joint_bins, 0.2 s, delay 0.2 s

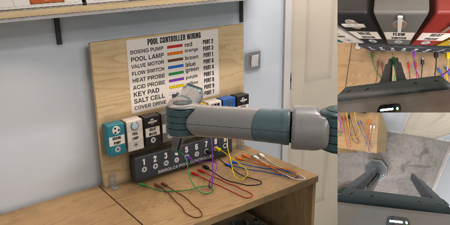R joints -9 135 42 93 -41 108 -147, 424 -378 560, 0 0 -100, 0 -100 0, 128. L joints 91 43 -93 88 71 -75 59, 773 314 137, 39 8 -92, 19 -98 0, 11. Torso joints 668. Base. Camera -643 1184 783, 82 -49 -29, -53 -85 -5

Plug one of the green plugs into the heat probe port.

128 129 128 125 129 130 127 255 136 119 126 124 137 127 120 0 125 128 128 128
